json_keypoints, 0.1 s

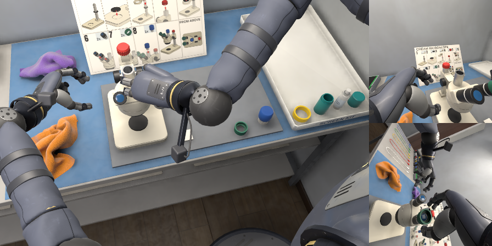R 537 74 1087, 53 -27 -80, 74 61 29, 50, tips 15 14 124, 24 79 125, 6 79 125, -10 40 66, -22 39 60. L 669 173 1035, -10 -65 -75, -89 40 -24, 56, tips 15 -11 124, 24 -82 126, 6 -83 126, -10 -40 66, -21 -39 60. Base. Camera 158 287 1671, 39 -34 -86, -63 -78 2
{"right": {"points": [473.0, 106.0, 1183.4, 510.9, 52.8, 1076.9, 562.8, 95.2, 1097.1], "thumb": [14.8, 14.1, 124.2], "index": [23.9, 78.9, 125.4], "middle": [6.2, 79.3, 124.9], "ring": [-9.7, 40.3, 66.2], "little": [-21.7, 39.2, 59.5]}, "left": {"points": [680.5, 251.3, 1124.6, 635.1, 188.0, 1025.7, 702.7, 157.4, 1043.7], "thumb": [15.0, -11.1, 124.3], "index": [23.8, -82.2, 125.6], "middle": [6.2, -82.8, 125.5], "ring": [-9.9, -39.9, 65.8], "little": [-21.2, -38.9, 59.5]}, "base": [0.0, 0.0, 0.000]}

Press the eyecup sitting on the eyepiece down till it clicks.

{"right": {"points": [472.5, 105.3, 1184.4, 511.1, 52.2, 1078.0, 562.6, 94.3, 1098.5], "thumb": [15.0, 13.8, 124.2], "index": [23.9, 79.1, 125.4], "middle": [6.2, 78.6, 124.8], "ring": [-9.7, 40.3, 66.4], "little": [-21.5, 39.3, 59.5]}, "left": {"points": [680.8, 250.6, 1125.1, 635.3, 187.5, 1026.0, 703.1, 156.8, 1044.0], "thumb": [15.2, -10.5, 124.4], "index": [23.7, -82.8, 125.6], "middle": [6.9, -82.7, 125.5], "ring": [-9.9, -40.0, 65.9], "little": [-21.1, -39.5, 58.8]}, "base": [0.0, 0.0, -0.001]}
